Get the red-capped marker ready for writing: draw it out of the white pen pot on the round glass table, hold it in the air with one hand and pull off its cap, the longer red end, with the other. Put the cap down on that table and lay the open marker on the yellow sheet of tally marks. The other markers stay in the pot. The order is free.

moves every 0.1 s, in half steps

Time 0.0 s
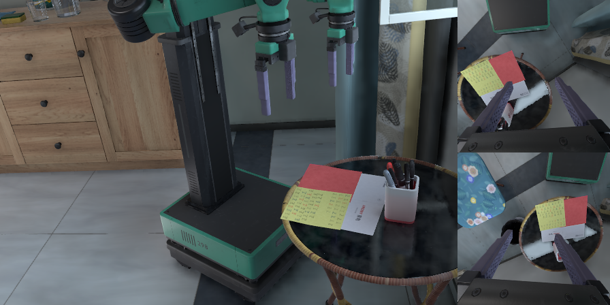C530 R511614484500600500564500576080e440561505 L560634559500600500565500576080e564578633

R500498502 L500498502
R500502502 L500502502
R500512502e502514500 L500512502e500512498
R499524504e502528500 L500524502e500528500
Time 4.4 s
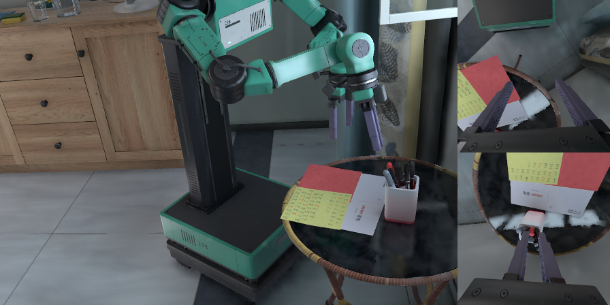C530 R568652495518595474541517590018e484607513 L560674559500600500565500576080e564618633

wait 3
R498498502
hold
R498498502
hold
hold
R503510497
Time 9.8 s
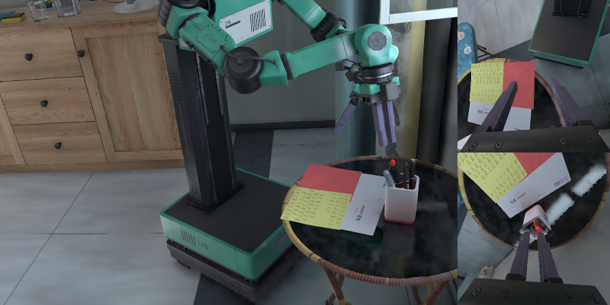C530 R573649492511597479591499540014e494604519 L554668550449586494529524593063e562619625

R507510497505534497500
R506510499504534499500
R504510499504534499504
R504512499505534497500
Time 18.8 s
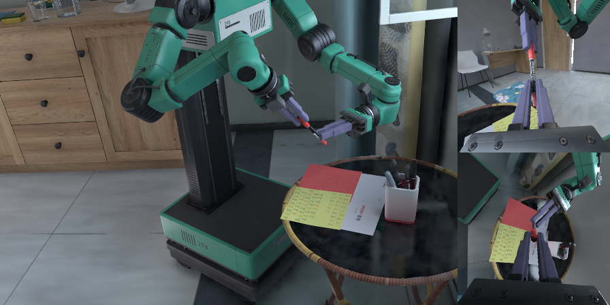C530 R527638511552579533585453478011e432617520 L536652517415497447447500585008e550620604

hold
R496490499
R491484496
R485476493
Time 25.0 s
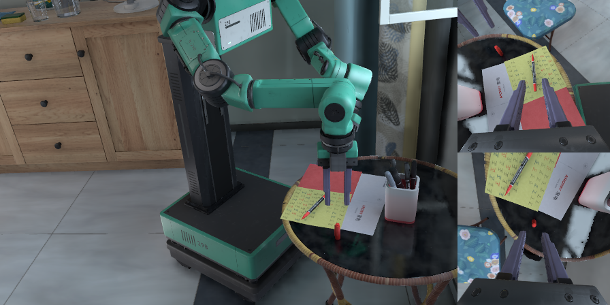C530 R539669467500600501599500486029e478606510 L540672510459577451424500564030e548625612

hold
hold
hold
hold
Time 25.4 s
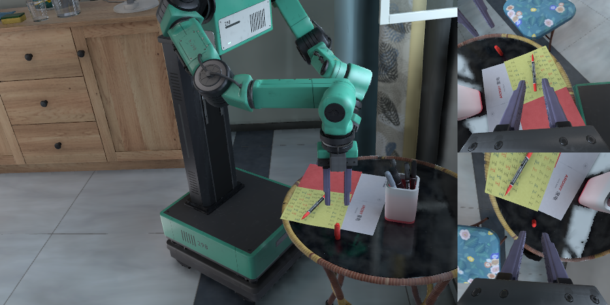C530 R539669467500600501599500486029e478606510 L540672510459577451424500564030e548625612

done
